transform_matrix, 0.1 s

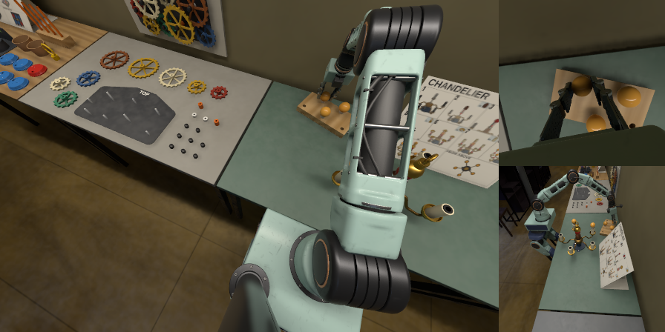R 722 116 70, 25 5 -97, 16 -99 -1, 42. Base. Camera -24 161 683, 40 18 -90, 42 -91 0
matrix: 0.953 0.163 0.254 0.722 0.155 -0.987 0.048 0.116 0.258 -0.006 -0.966 0.070; gripper: 0.042
base: 0.000 0.000 0.000

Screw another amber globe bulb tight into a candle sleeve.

matrix: 0.956 0.145 0.255 0.722 0.139 -0.989 0.044 0.116 0.258 -0.006 -0.966 0.079; gripper: 0.037
